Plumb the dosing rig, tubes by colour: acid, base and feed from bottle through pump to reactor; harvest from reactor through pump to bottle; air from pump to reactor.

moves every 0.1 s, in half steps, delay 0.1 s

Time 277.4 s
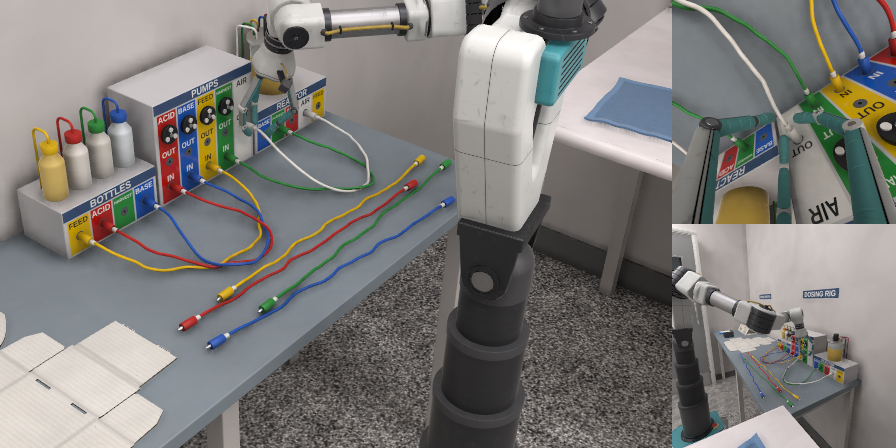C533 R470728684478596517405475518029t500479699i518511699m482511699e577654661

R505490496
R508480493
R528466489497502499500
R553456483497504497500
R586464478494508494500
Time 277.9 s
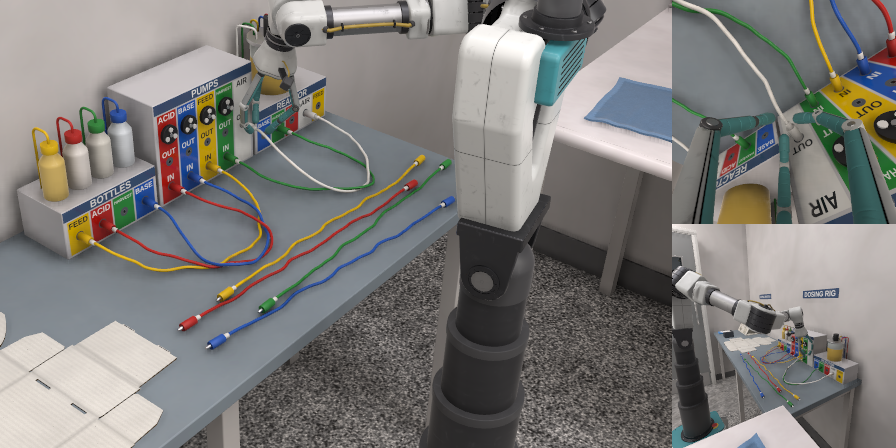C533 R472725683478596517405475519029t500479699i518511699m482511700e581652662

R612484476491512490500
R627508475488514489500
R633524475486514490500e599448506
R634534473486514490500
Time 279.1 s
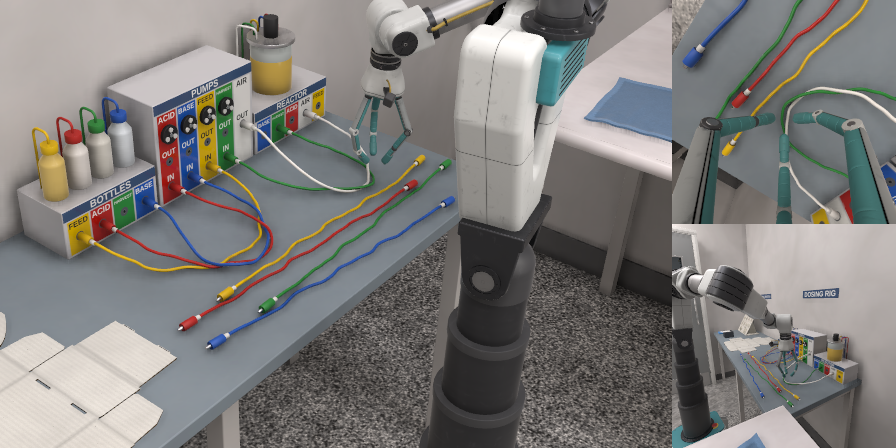C533 R536738671498600501410498544029t500479699i518511699m482511700e620625661

R533508491
hold
hold
hold
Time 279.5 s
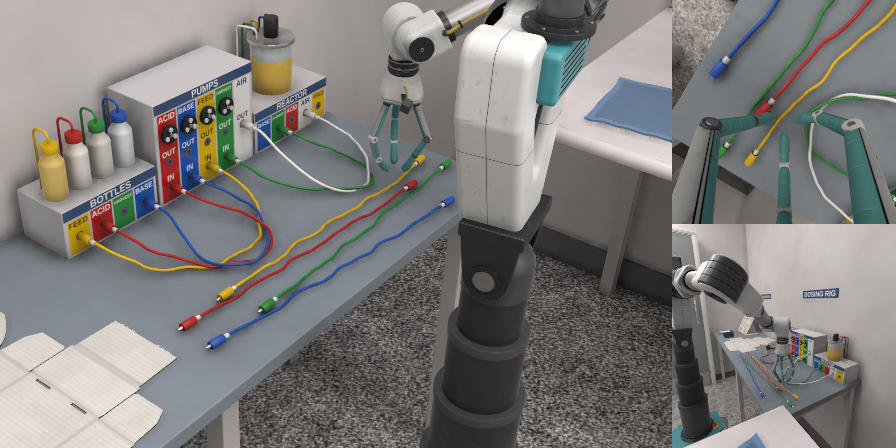C533 R541739670500600500411500545029t500479699i518511699m482511700e622623661

hold
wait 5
R509502516
R520510536
R536520566500498500500
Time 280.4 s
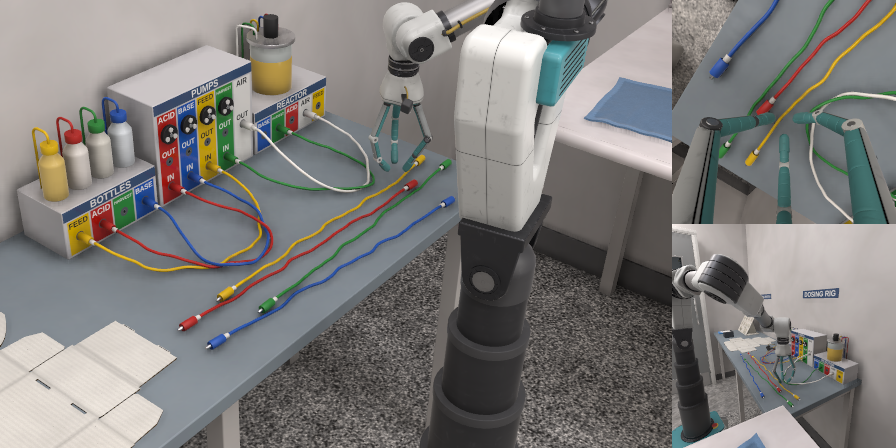C533 R542740673500600500411500546029t500479699i518511699m482511700e622623661

R546528582
R544534578
R536536560
R522534535
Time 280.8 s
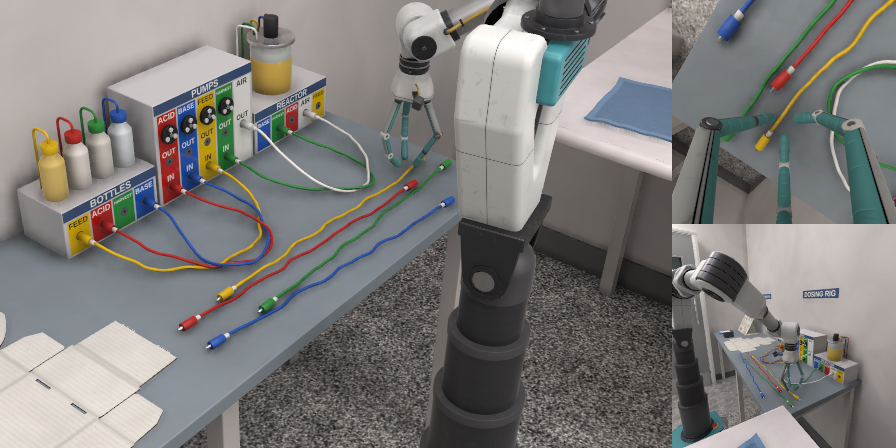C533 R549746686500600500411500545029t500479699i518511699m482511700e622623661

R511528515500500500500t500502500i499499500m503498499
R504516505t500504500i497498500m505497499
R502508499t500504500
Rt500504500i497498500m503498500
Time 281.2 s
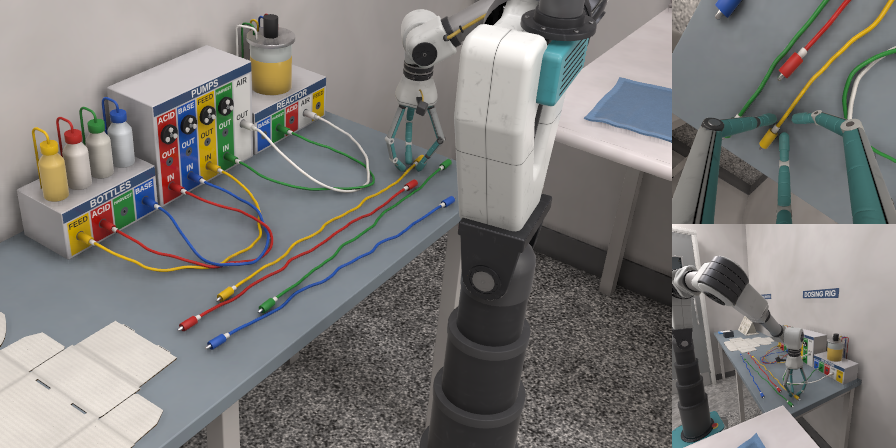C533 R550749688500600500411500545021t500483699i515509699m487508699e622625661

Rt500504500i497498500m503498500
Rm503498501
Rt500504501i497498501
Rt500504501i497498501m503498501
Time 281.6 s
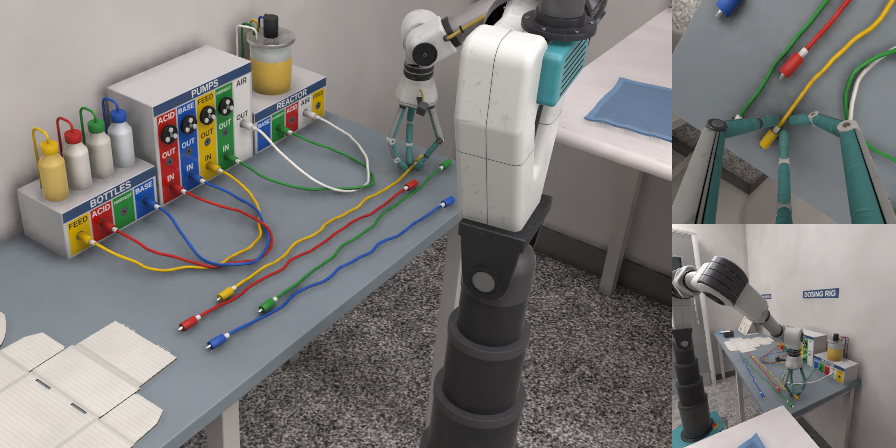C533 R550749688500600500411500545014t500486699i512507699m489506699e622625661

R499500496t500505500i497498500m504498500
R499488496t500506500i495497500m505497500
R499472496t500506500m501499500
R499454496t500507499i495497499
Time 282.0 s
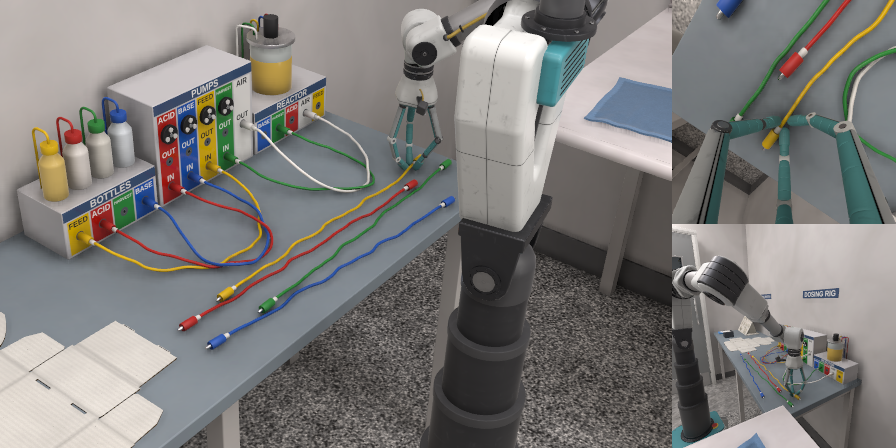C533 R550747688500600500411500545009t500490701i510506701m491507701e622624661

R501448496t500508499i494496499
R501460496t500504499
Rt500504499i497497499m502496499
Rt500509497i491494496m508493497
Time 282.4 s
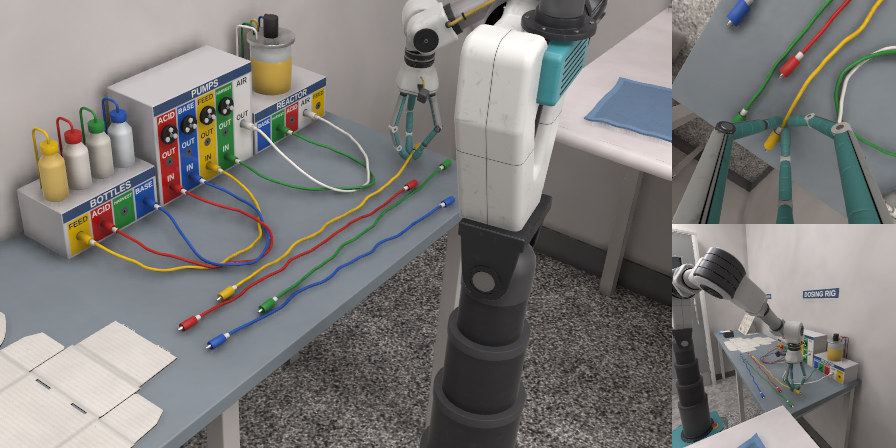C533 R550741688500600500411500545008t500491701i509506701m492507700e623620660

Rt500511496i489493495m510492496
Ri491494496m508493497
Ri491494496
Rm506492497
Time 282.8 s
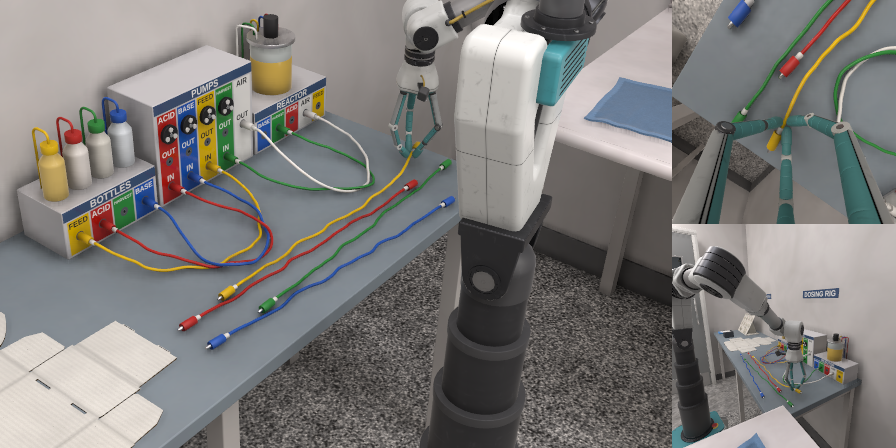C533 R550741688500600500411500545006t500492701i509505701m494508700e623620660

hold
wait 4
R497490503500494500500
R490484509501486502500
R482472521501474502500
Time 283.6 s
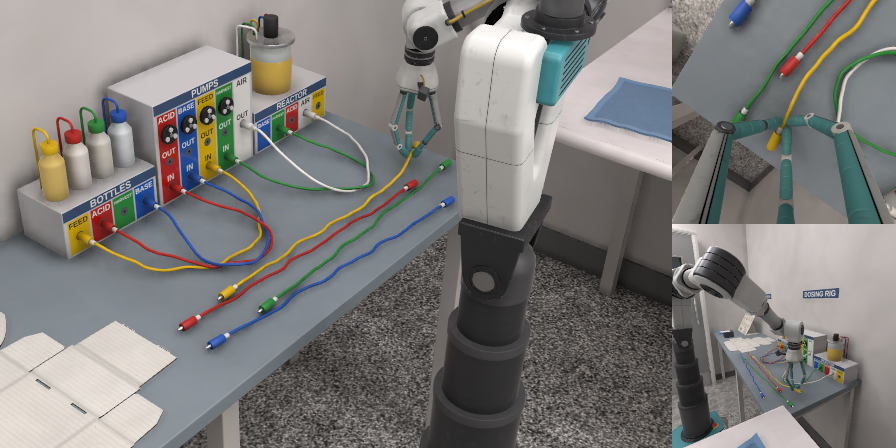C533 R549740688500600500409500542006t500492701i509505700m494508700e623620660

R474464530503464503500
R468456538503456503500
R467454540503452503500
R466454543503450501500
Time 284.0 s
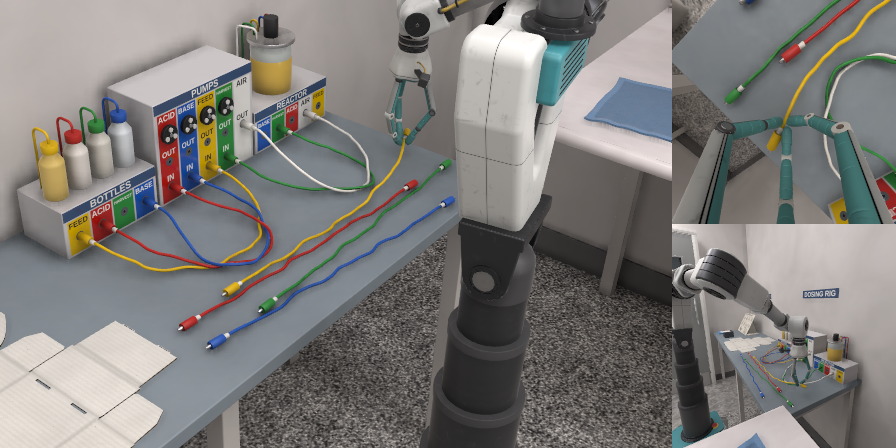C533 R544734694498600501402498521006t500492701i509505700m494508700e622621661

R465458541504452501500i491494496
R464468543504452501500
R462478544505452503500
R462488546505450503500
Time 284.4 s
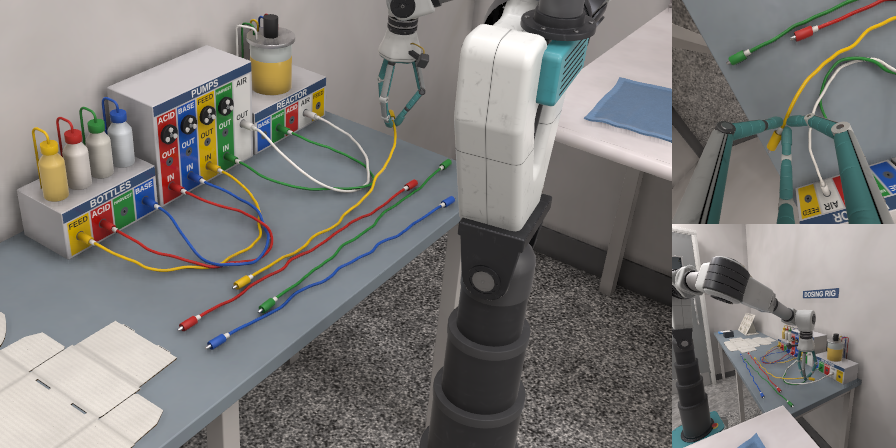C533 R538729702497600502400497493006t500492701i509505700m494508700e619625662

R462494546505450503500
R462496546506450500500
R462500546506452500500e456540508
R461506547507452502500t500509497e451538510
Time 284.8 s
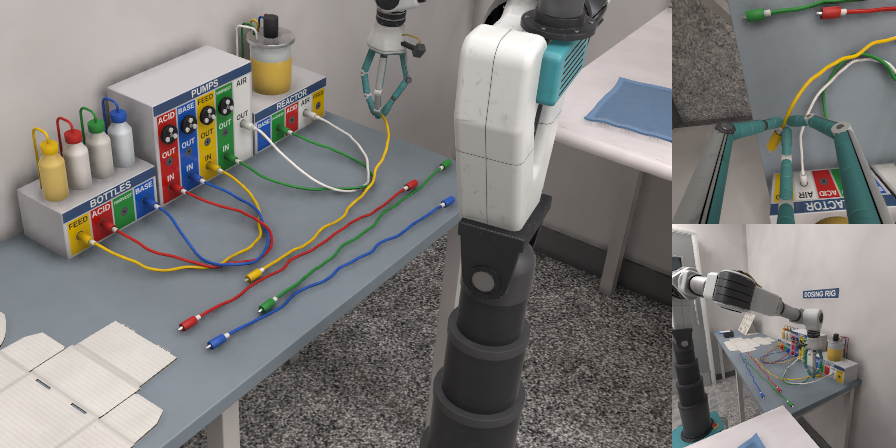C533 R532729710495600503406497465006t500492701i509505700m494508700e613632663

R462514546507452502500
R462522544507452502500
R464528543506452500500
R464530543506452500500
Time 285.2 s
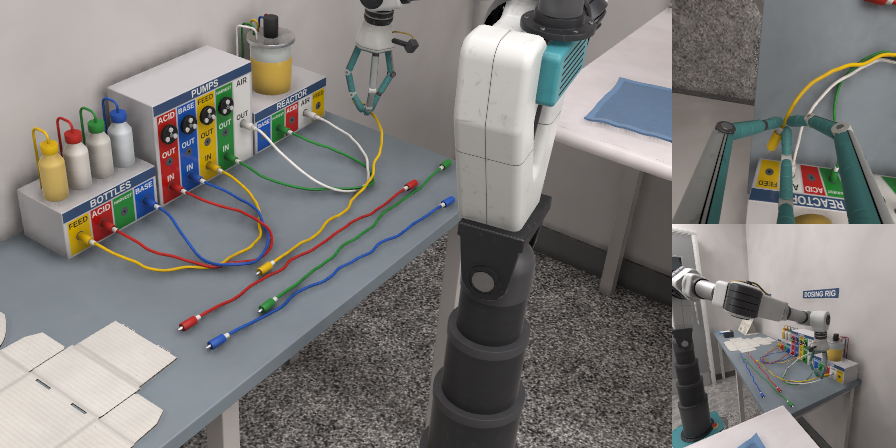C533 R524733719493600505421498438006t500492701i509505700m494508700e605638664

R463532542506454500500
R462534540506462500500
R461536536506470500500
R465532528
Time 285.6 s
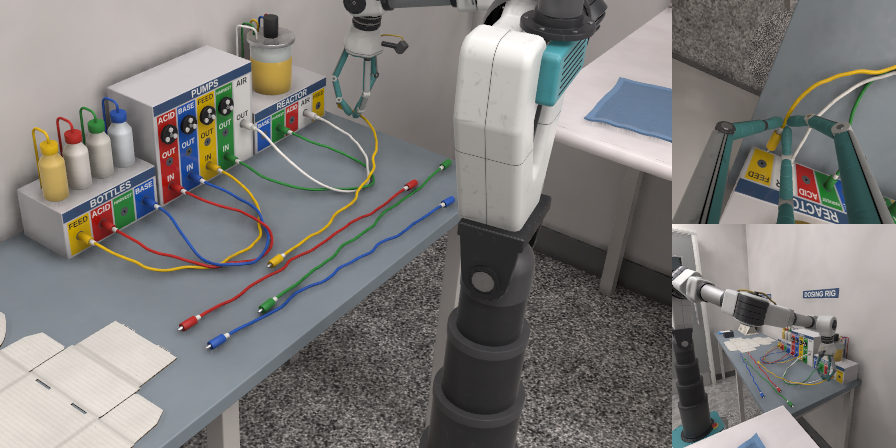C533 R518739726492600506436499423006t500492701i509505700m494508700e595645664

R473524519
R485512511
hold
hold
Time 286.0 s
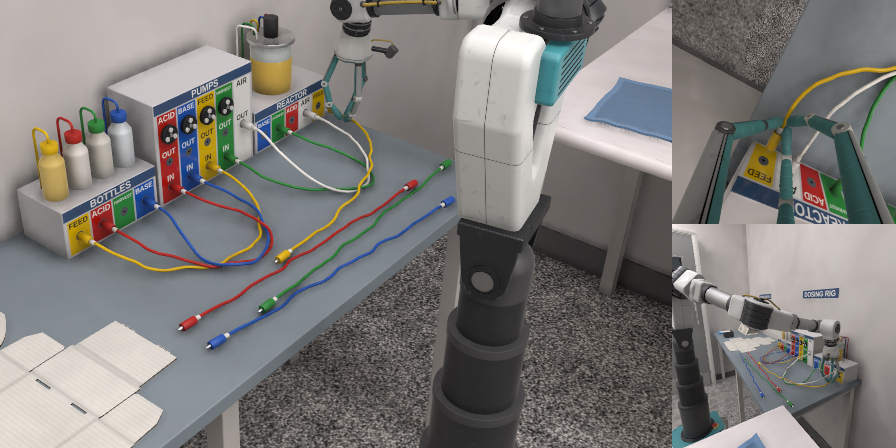C533 R515742729492599506438500422006t500492701i509505700m494508700e588648664

hold
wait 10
R496498499500498500500i491494497
R489498504
R482498508
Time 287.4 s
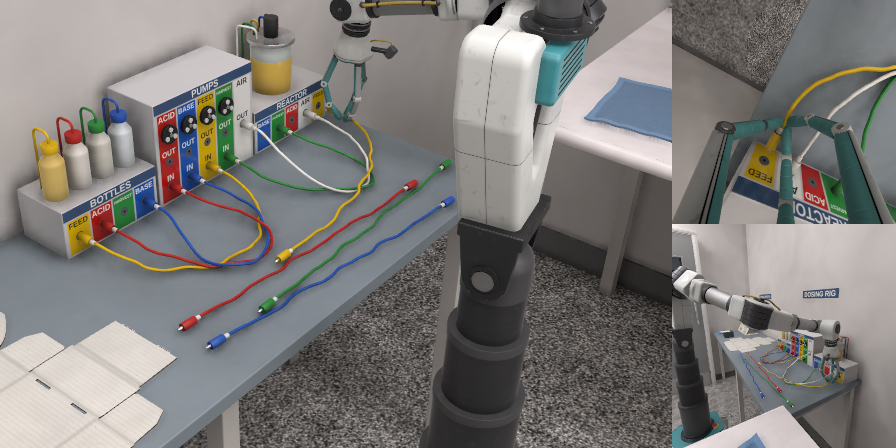C533 R514742729492599506438500421006t500492701i509506700m495508700e587649664

R478498509
R480496511
R484494509501500502500
R487494506
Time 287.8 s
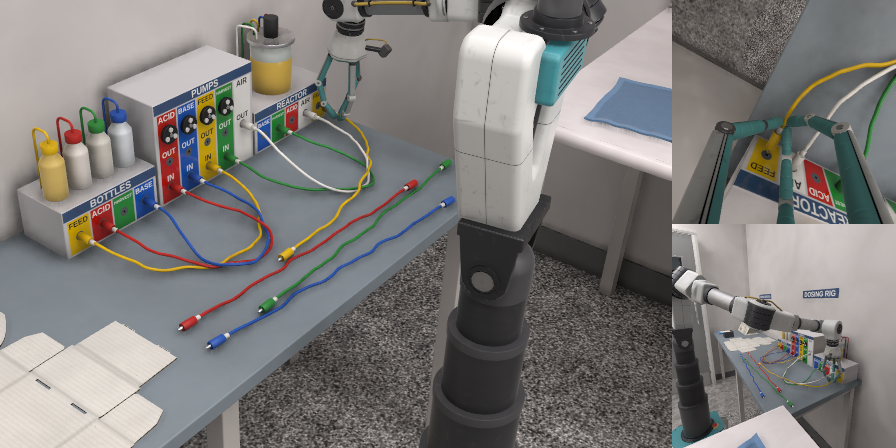C533 R511742731492599506439500421006t500492701i508506701m495508700e582650663

R492494502503498503500
R493492498506494506500i491494496
R494490496509492510500t500511496i489493495m507491496
R496488495513488513500t500512496i488492495m508490496
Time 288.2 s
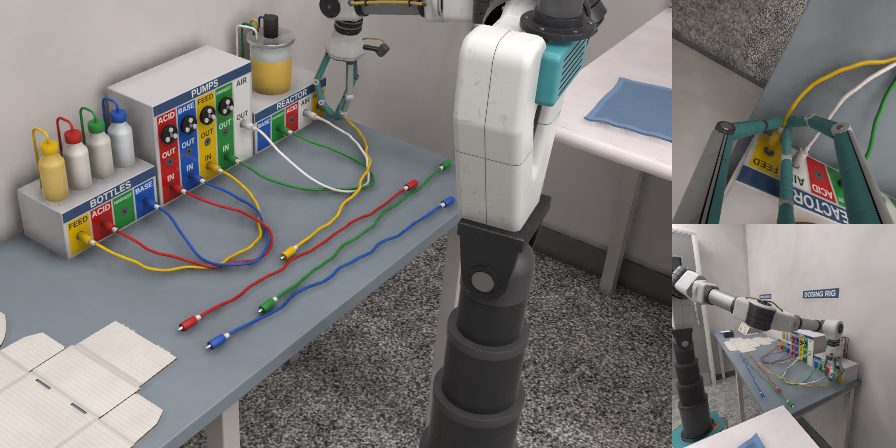C533 R510742732490599508440500420005t500492701i508506700m495508700e584650663

R498488492513488515500t500513495i486491494m510490495
R498490492511490513500t500514494i485491493m511489494
Rt500515494i484490493m512488494
R495492497
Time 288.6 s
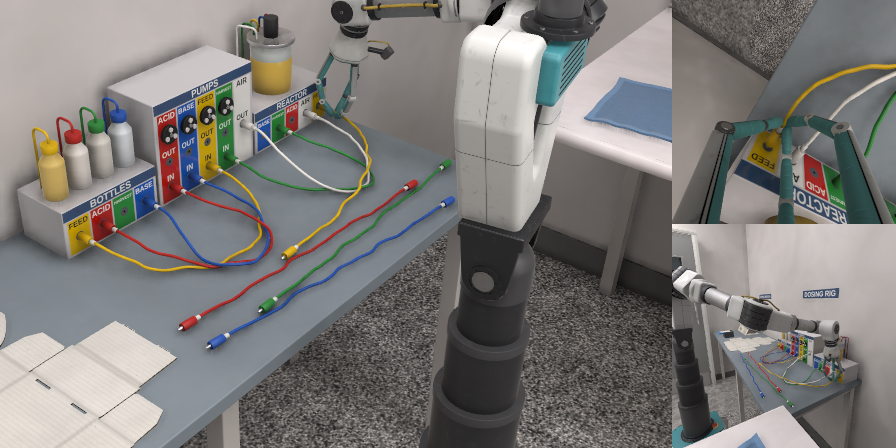C533 R510741732483598513445501417003t500492700i508505700m499506698e591648663

hold
hold
R490494501t500519493i480488491m512488493
R485494505t500529487i468481483m524481485
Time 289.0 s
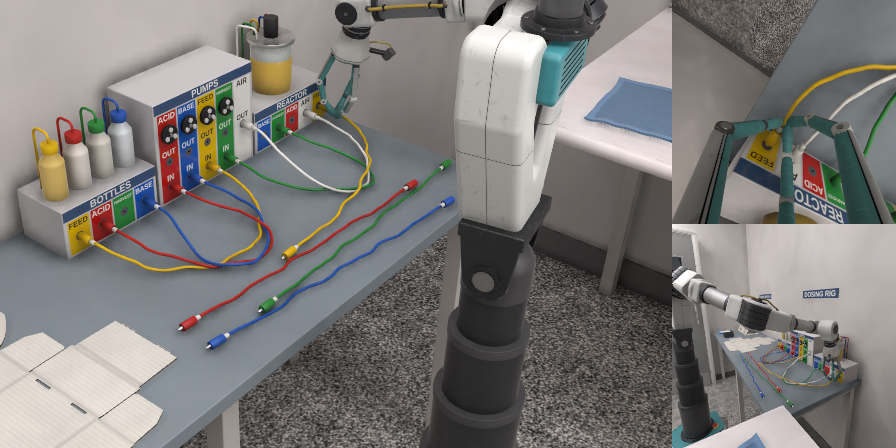C533 R510741732483598513445501417003t500492700i508505700m500506698e591648663

R481494506t500537481i458475474m533475476
R479492507
R477492507
R477490507
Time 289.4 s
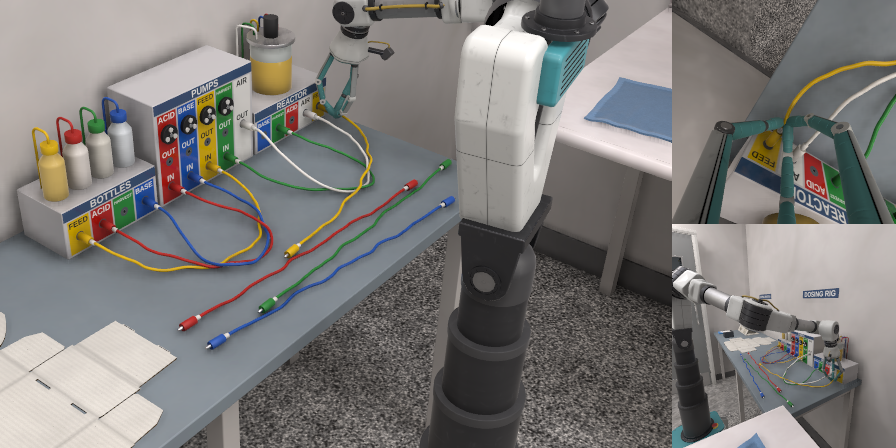C533 R509741733483598513445501417002t500493700i508505699m502506697e589649663

R477490506
hold
hold
hold
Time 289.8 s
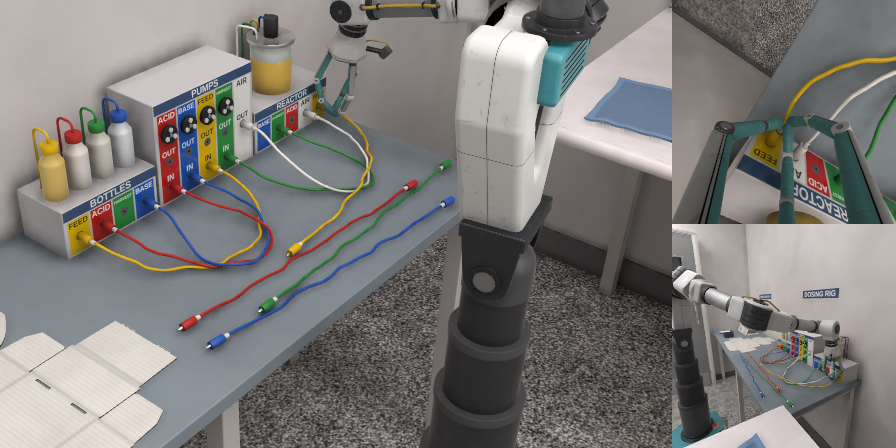C533 R509741733483598513444501417002t500493700i508505699m502505696e588649663

R493494498t500529487i465480481m523480485
R502496493t500524490i472484486m517483490
R508496491t500520492i477486489m513486493
R510496491t500518493i480488491m509488495
R510498492t500513495i486492494m504491497
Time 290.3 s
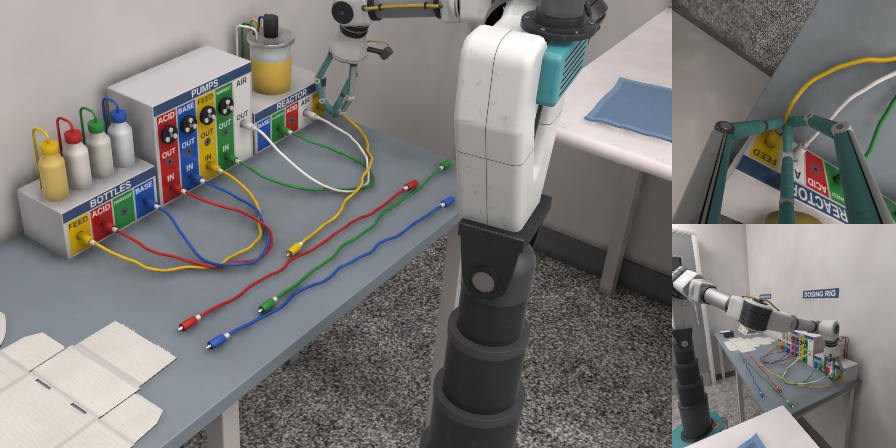C533 R509741733482598513445501417002t500493700i508505700m502505697e591649663

Rt500510496i489494496m500494499
hold
Rt500511496
hold
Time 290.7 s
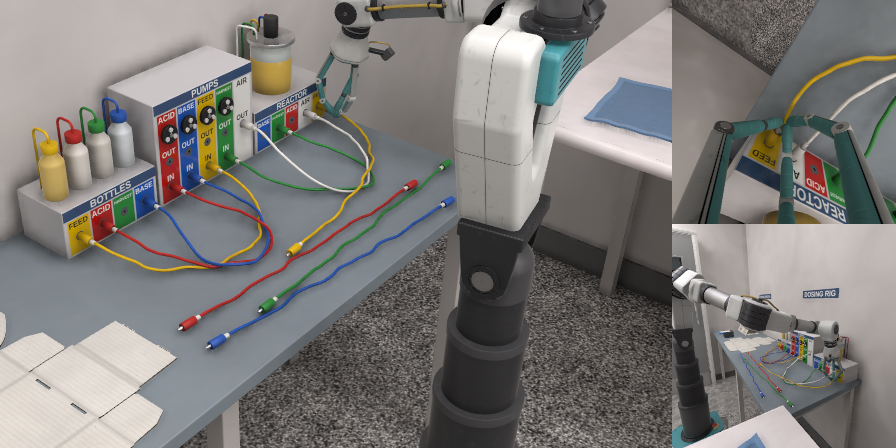C533 R509741732481597513445501417002t500491700i508505700m501505697e592648663

hold
R503496495t500509497i491495497m500495500
Rt500501498i499499498m492499501
Rt500492499i507504500m484504503
R503496497t500489499i510505500m483505503
R504486494t500489500i511505501m484505503
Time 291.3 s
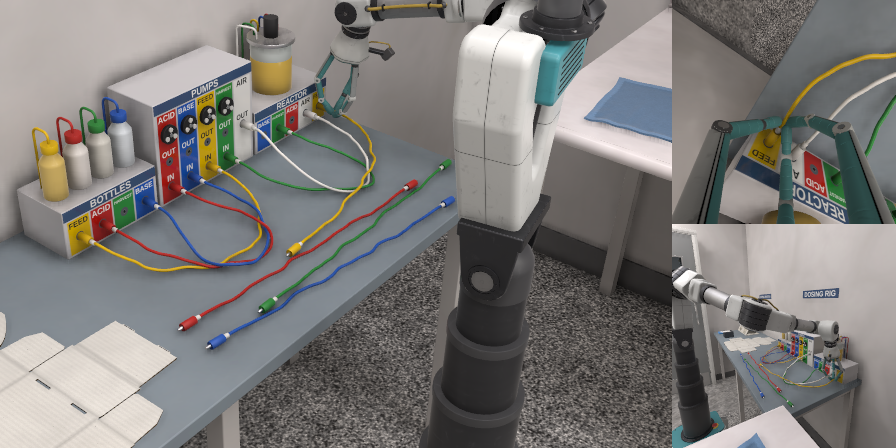C533 R509741732482597513445501417012t500487699i511507699m491507698e592648663

R504476488499496498500t500495500m493503501
R505462469501488497500i501501500m496501500
R504458448503478495500t500501500m501500500
R501464426504468492500
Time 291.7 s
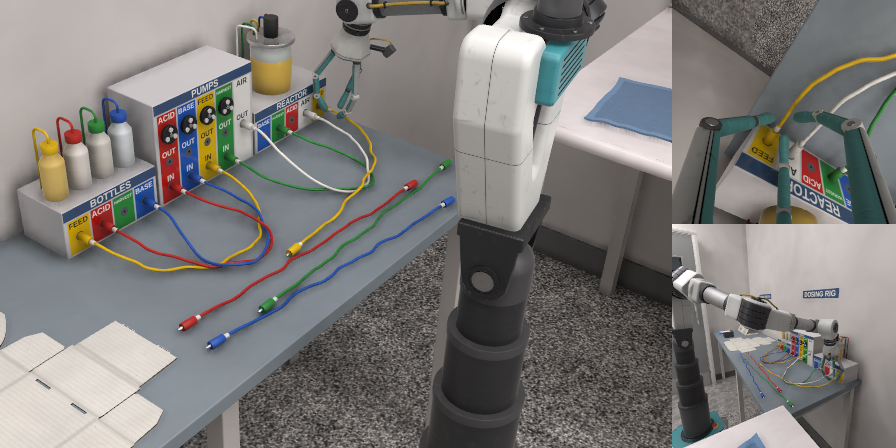C533 R510737729482598513450502414030t500479699i519511700m481511700e595646664

R500474410503460491500
R497486402503456489500
R494490399503452489500
R496494398503452489500
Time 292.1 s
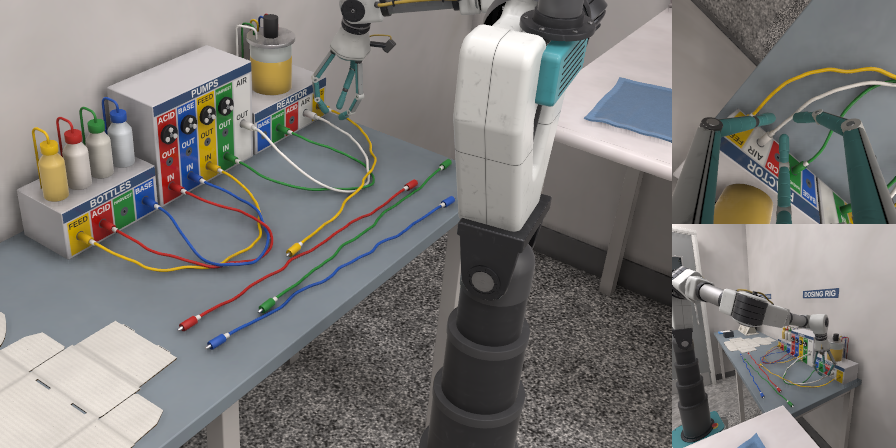C533 R510734716485598512468506405029t500479699i518511700m482511700e601642664

R496496396501452489500
R496496396501452491500
R496496396501452491500e509488501
R496496396501452491500
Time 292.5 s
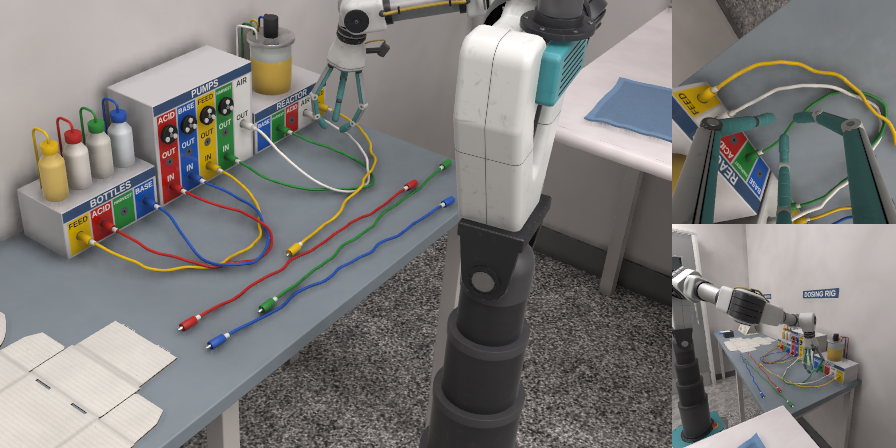C533 R509734697488599509499509400029t500479699i518511700m482511700e604641664

R496496396501452491500
R496496398499452490500
R496496398499452490500
R496498398499452492500
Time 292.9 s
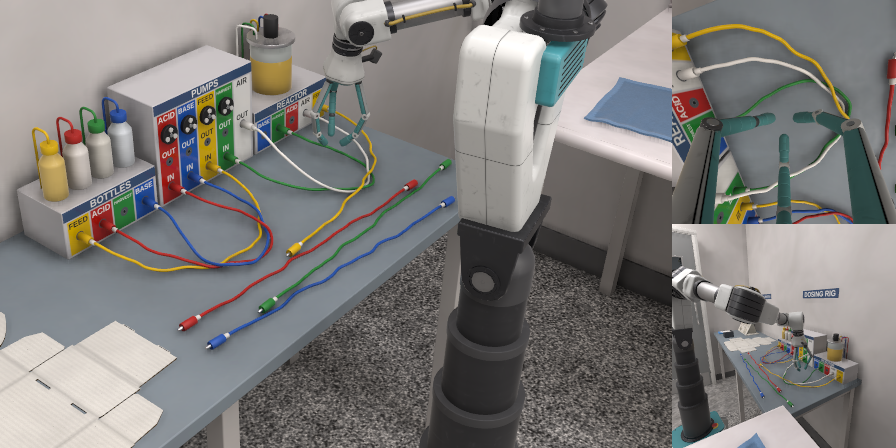C533 R509734682491599507523509403029t500479699i518511700m482511700e604640664

R496502396499450492500
R496506396499450492500
R496508396498452492500
R494510399498452492500
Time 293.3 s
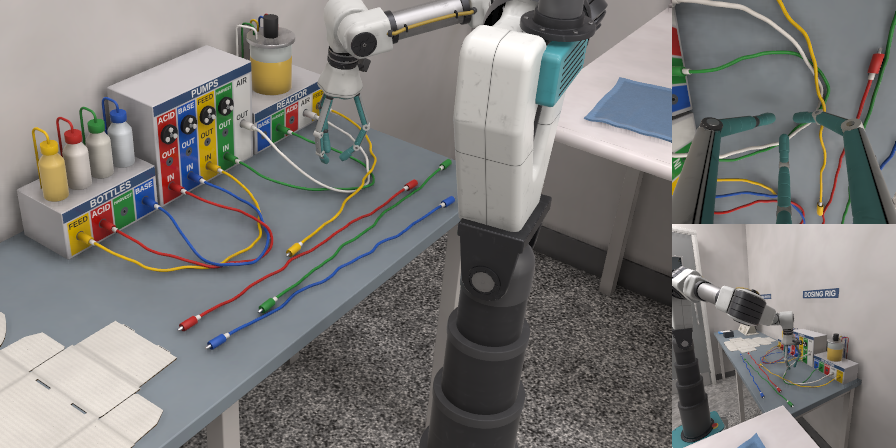C533 R508735663494600504553507415029t500479699i518511700m482511700e602643664

R496512398498452492500
R496512396498450492500
R496510398498452494500
R494510399496452495500
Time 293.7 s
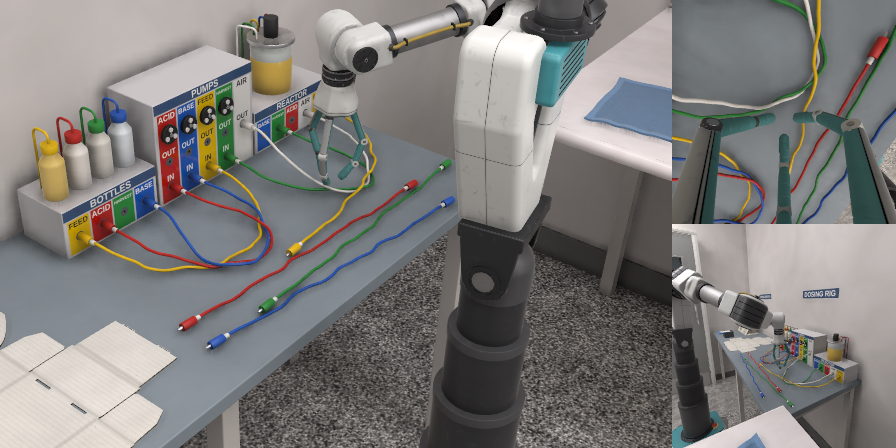C533 R507737647498600502574503433029t500479699i518511700m482511700e597648663

R496508404496454495500
R497508419496462495500
R497506440499472496500
R499502465499484498500
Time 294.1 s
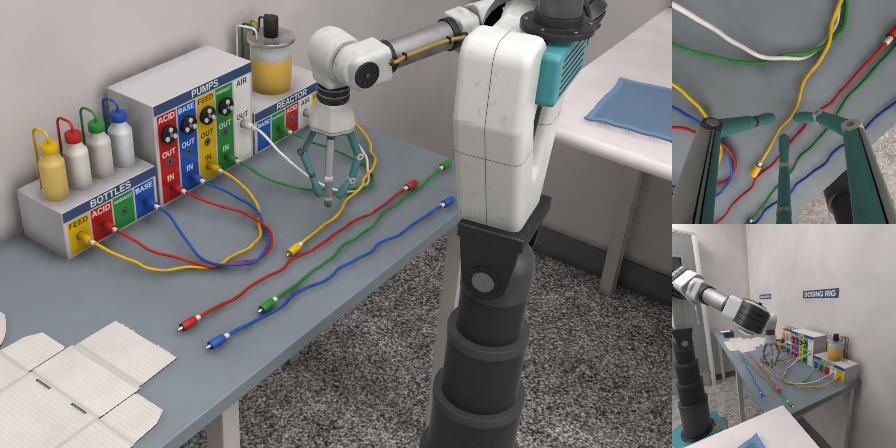C533 R507739633500600500588500452029t500479699i518511700m482511700e592652662

R500500481
hold
hold
hold
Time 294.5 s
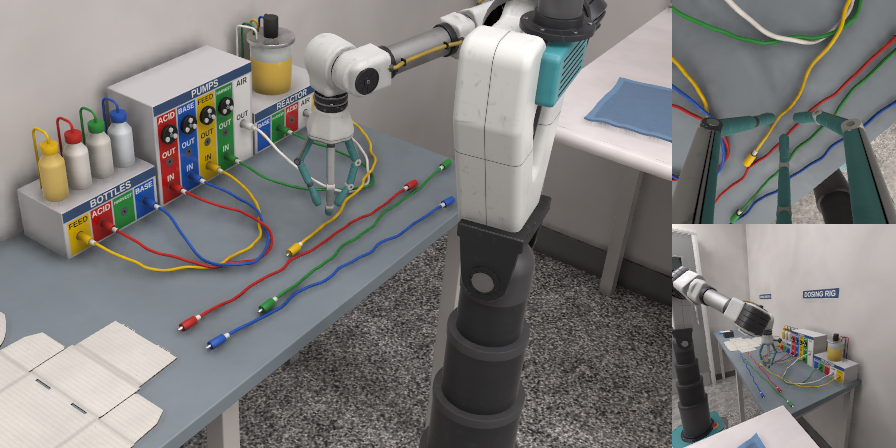C533 R506739631500600500589500455029t500479699i518511700m482511700e591653662

hold
R492504482t500503500i497498500m503498500
R479510463500498500500t500503499i495497498m505497498
R463522432t500508498i490494497m510494497
R452528417500496500500t500501500i498499500m502499500
R455536420t500503499i496498499m504497499
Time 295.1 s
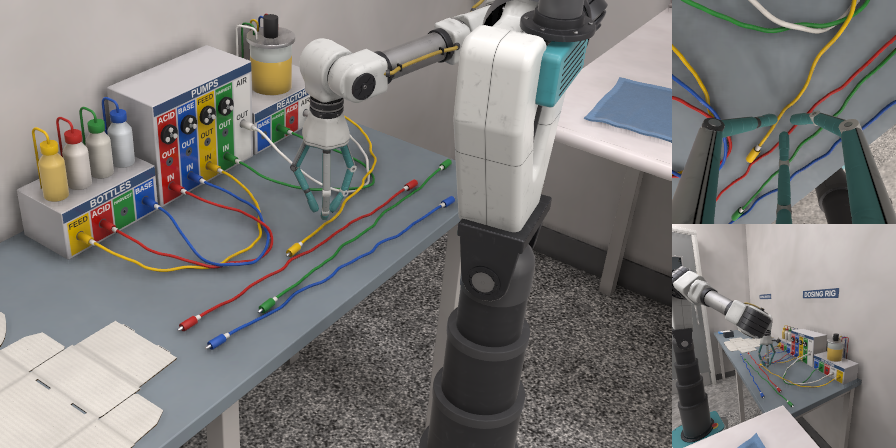C533 R503741625500600500590500456013t500485698i511506698m489506698e584659659

R465538438t500497502i504503502m495503502
R481534462t500498501m496502501
R491528480t500500501i501500501m500500501
R498518492t500505500i496497500m504498500
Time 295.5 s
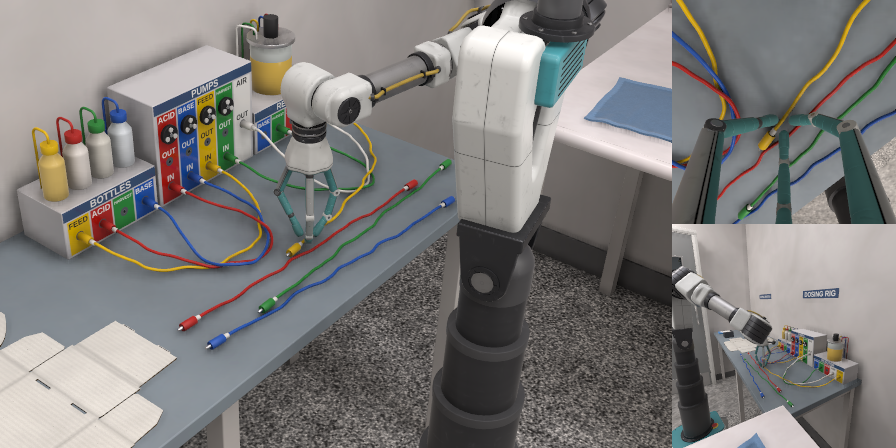C533 R497748615501600500590499457020t500483700i514508699m486508699e578666656

R499510496i496497500
Rt500505500i496498500m504498500
Rt500505500i496498500m504498500
Rt500505500m504498500
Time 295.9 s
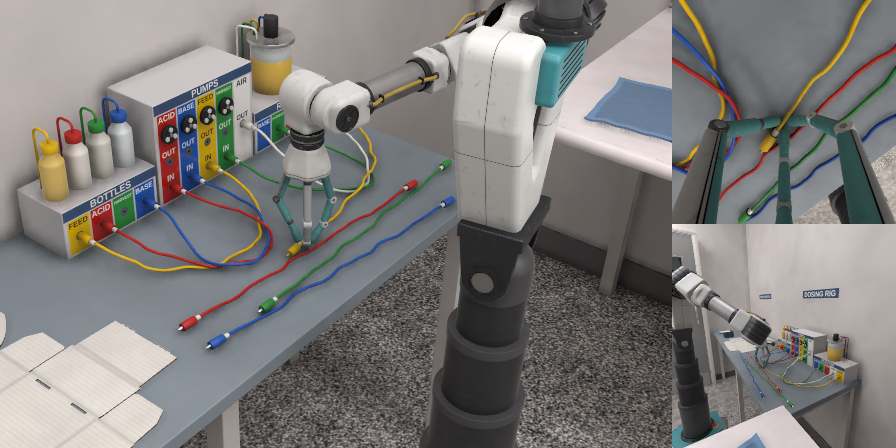C533 R496749615500600500590500456010t500488700i510506699m491506699e578666655

R503502497t500505500i496497500m504497500
R503488497t500506500i495497500m504497500
R503472497t500507499m505496499
R503456497t500503499i493496499m506496499
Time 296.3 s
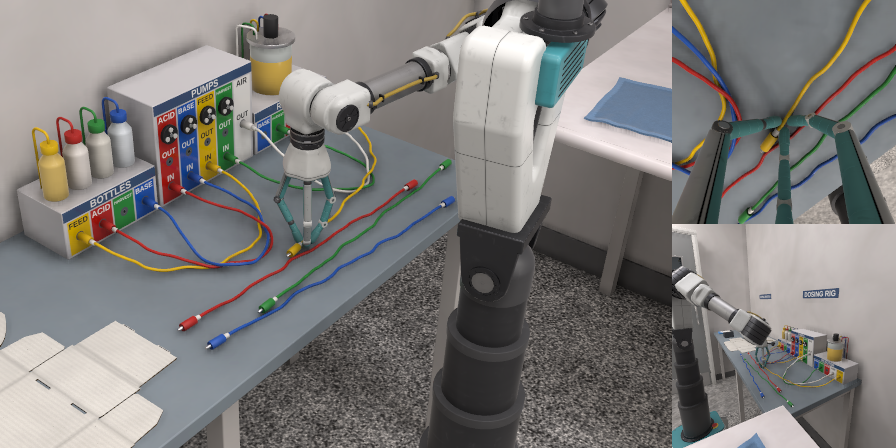C533 R497748615500600500590499457008t500490701i510506701m492506701e578666656

R501450497i497497498
R501462497t500506498i494496498m504496498
R501478497t500511496i490494495m509494495
Rt500512496i489493495m510494495
